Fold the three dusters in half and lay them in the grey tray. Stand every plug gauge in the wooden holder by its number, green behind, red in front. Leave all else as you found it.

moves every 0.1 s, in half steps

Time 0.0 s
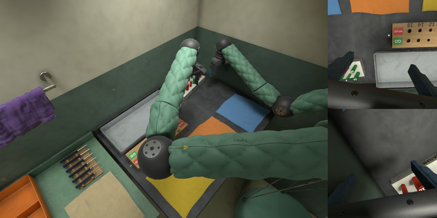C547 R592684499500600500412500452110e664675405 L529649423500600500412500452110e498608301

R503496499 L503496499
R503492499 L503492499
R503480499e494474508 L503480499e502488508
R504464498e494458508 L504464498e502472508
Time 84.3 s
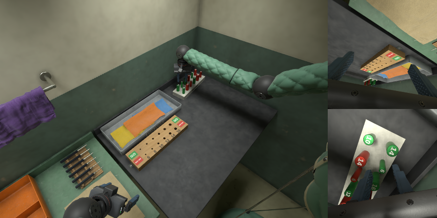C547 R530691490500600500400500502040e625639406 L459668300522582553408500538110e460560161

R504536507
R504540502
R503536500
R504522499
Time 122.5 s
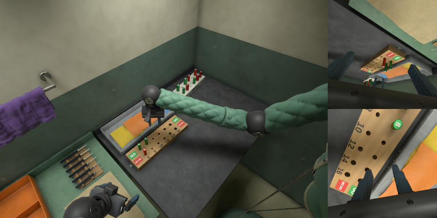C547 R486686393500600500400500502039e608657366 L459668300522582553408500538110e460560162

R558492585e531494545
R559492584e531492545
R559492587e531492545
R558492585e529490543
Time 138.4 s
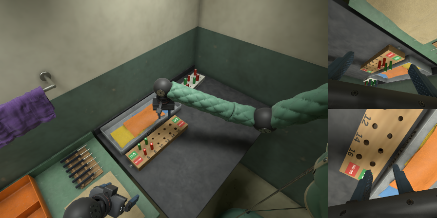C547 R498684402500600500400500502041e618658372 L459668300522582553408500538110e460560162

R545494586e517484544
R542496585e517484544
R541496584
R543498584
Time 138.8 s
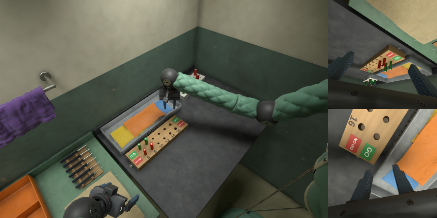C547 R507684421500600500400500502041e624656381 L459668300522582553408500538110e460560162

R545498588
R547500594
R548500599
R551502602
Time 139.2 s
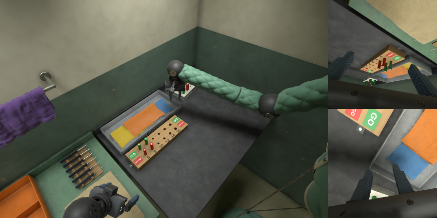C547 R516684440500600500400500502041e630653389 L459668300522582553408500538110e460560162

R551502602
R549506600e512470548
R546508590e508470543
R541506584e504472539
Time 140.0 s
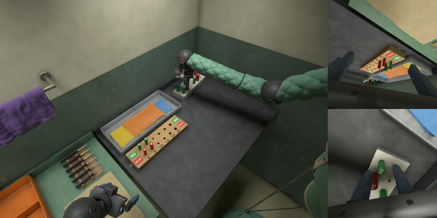C547 R531689473500600499400500502041e636645402 L459668300522582553408500538110e460560161

R508522509
R504532502
R504542499
R502544499
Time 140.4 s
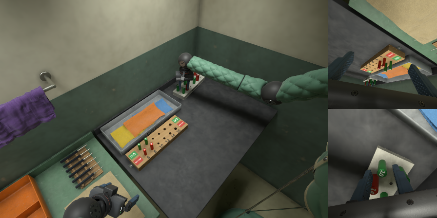C547 R532696474500600500400500502041e636646401 L459668300522582553408500538110e460560161

R503528500
hold
hold
hold
hold
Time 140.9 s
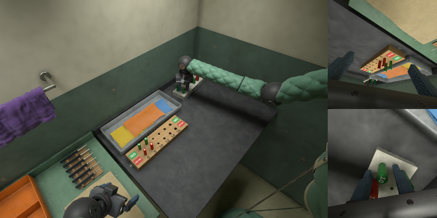C547 R532699474500600500400500502041e636646401 L459668300522582553408500538110e460560161

R502498499500500500494
hold
hold
R503496500500500500494
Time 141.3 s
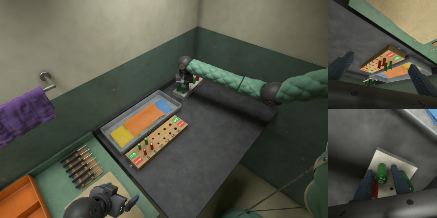C547 R532700474500600500400500502035e636646401 L459668300522582553408501538110e460560161

hold
R503498500500500500494
hold
R503498500500500500494
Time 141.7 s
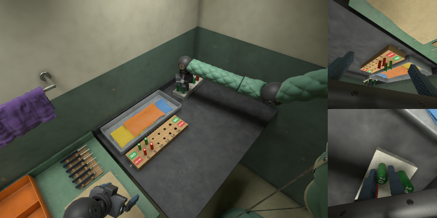C547 R532700474500600500400500502018e635646401 L459668300522582553408500538110e460560161

hold
R503496497501500502494
hold
hold
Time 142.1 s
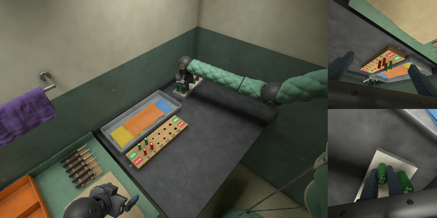C547 R532699474500600500400500502018e636646400 L459668300522582553408500538110e460560161

hold
hold
R503488500
R503476500
R501462502
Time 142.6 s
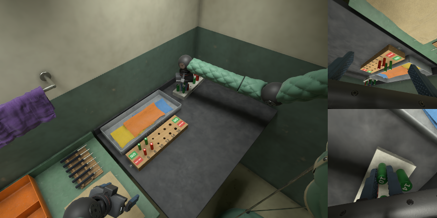C547 R532697474500600500400500502018e636646401 L459668300522582553408501538110e460560161

R503452500
R503436500
R503426497
R503424485
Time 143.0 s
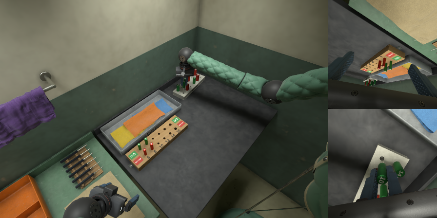C547 R532684473500600501400500502018e637645403 L459668300522582553408500538110e460560161

R500434463
R494454434e495508488
R487472411e493518477
R478492400e486524465
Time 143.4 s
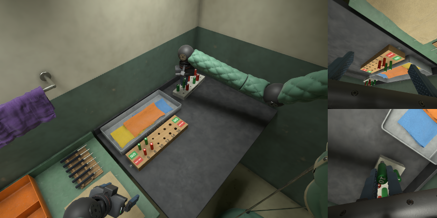C547 R529676459500600501400500502018e638647400 L459669300522582553408500538110e460560161

R472504400497500500500e476526457
R463510402e469522458
R459514403
R455512404
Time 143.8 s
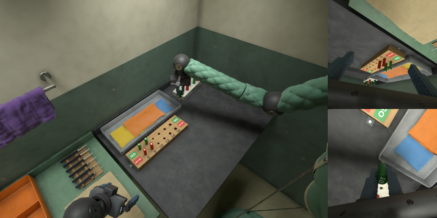C547 R521678439500600500400500502018e635653391 L459669300522582553408501538110e460560161

R452510401
R449512398
R448512400
R446510404
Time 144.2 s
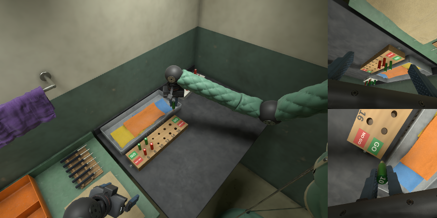C547 R510681419500600500400500502018e628657381 L459668300522582553408500538110e460560161

R446510407e449504459
R447512411e449502462
R449512420e450500464
R449512425
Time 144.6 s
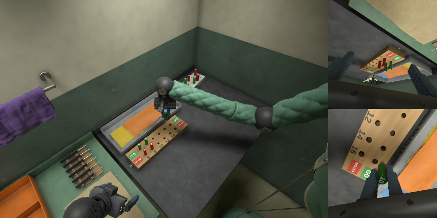C547 R500684403500600500400500502018e619659372 L459669300522582553408501538110e460560162

R454512437
R456512443
R457512444
R461512449
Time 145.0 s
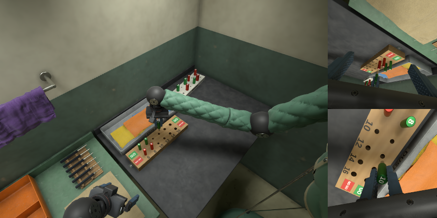C547 R489687389500600500400500502018e612659365 L459668300522582553408501538110e460560162

R461512452
R463514458
R467512462
R483506477
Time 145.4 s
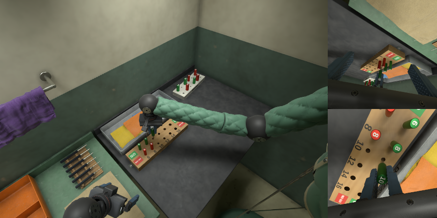C547 R481691380500600500400500502018e605658359 L459669300522582553408501538110e460560162

R495498491
Re488492508
hold
hold
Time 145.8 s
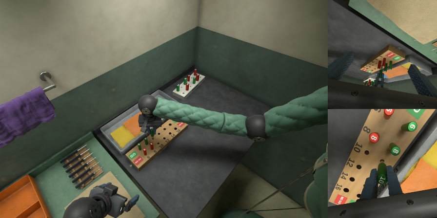C547 R481691380500600500400500502018e605658360 L459668300522582553408500538110e460560162

hold
hold
hold
R503502500
R503506500
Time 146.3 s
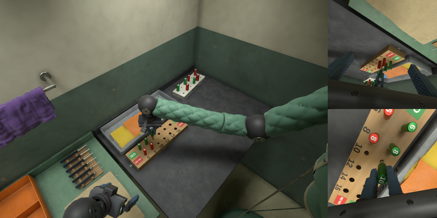C547 R481691380500600500400500502018e605658360 L459669300522582553408501538110e460560162

R503508500
R503506500
R504506499
R504506499
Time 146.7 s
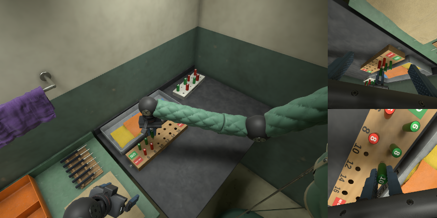C547 R481694380500600500400500502018e605658359 L459668300522582553408500538110e460560162

R503510500
R503514500
R503520500
R503520500
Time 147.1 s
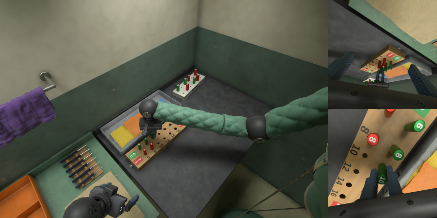C547 R481698380500600500400500502018e605658359 L459668300522582553408500538110e460560162

R503512500
R503502500
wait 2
R503498500500500500522
hold
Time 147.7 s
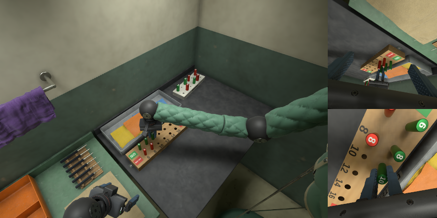C547 R481699380500600500400500502018e606658358 L459668300522582553408500538110e460560162

hold
hold
hold
hold
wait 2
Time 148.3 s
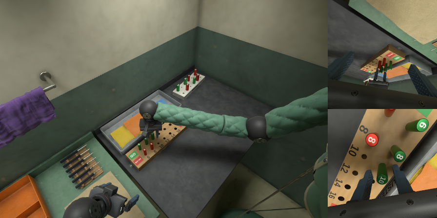C547 R481699380500600500400500502040e606658358 L459668300522582553408500538110e460560162

R503476500
R503456500
R502444499
R503448500
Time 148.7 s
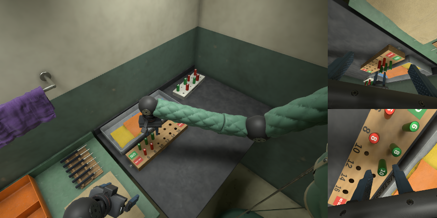C547 R481691380500600500400500502040e605658359 L459668300522582553408500538110e460560162

R503464500
R503484500
hold
hold
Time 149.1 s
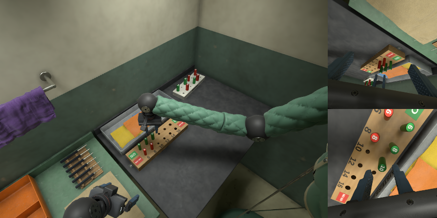C547 R481688380500600500400500502040e604657359 L459668300522582553408501538110e460560162

R521494537e504492526
R540490574e518492545
R551486599e526490554
R550488594e522490550
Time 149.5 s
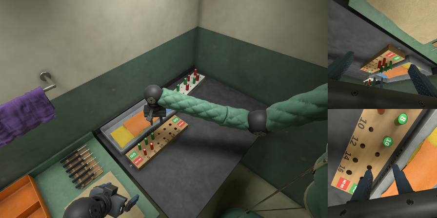C547 R488686395500600500400500502040e609657366 L459668300522582553408500538110e460560162

R549488590e521488548
R547490589
R546490590
R545492588
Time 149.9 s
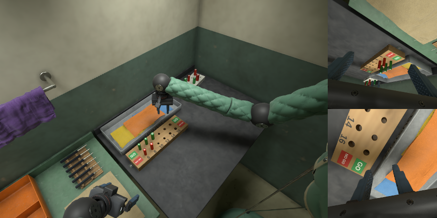C547 R497685413500600499400500502040e616656376 L459668300522582553408500538110e460560162

R546492587
R547492589
R547494589
R546496587e516478547
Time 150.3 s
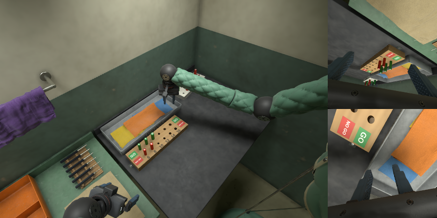C547 R506684431500600499400500502040e622653384 L459668300522582553408500538110e460560162

R545496583e515476545
R546494587e514476544
R543496584e510478539
R543498584e508476540
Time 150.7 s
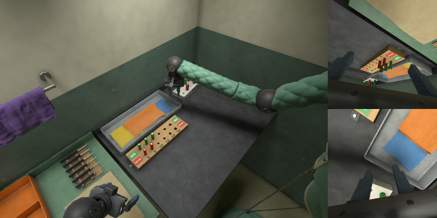C547 R514684447500600499400500502040e627650393 L459669300522582553408500538110e460560161

R547498589
R550498594
R551498599
R555500603
